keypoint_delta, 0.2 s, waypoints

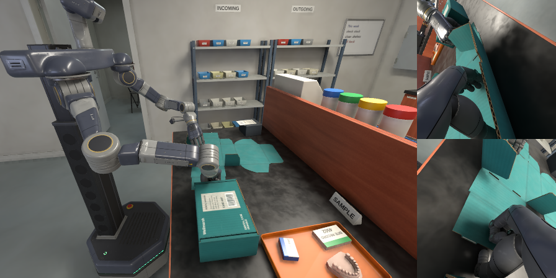R -13 524 598, 0 100 -8, 7 8 99, 4, tips 17 24 106, 21 42 63, 6 44 75, -10 40 67, -21 39 60. L -69 500 909, 28 96 1, -11 2 99, 91, tips 15 6 124, 21 -100 125, 4 -99 125, -12 -100 122, -28 -99 105. Base. Camera 1337, -1 44 90, 100 2 0

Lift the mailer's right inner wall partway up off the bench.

R502502504500500504500500496t500500501i500500500m500500499r500500500l500500500 L504519505498502483493502512t506498500i502505501m500500500r500500500l500499500 B500500500
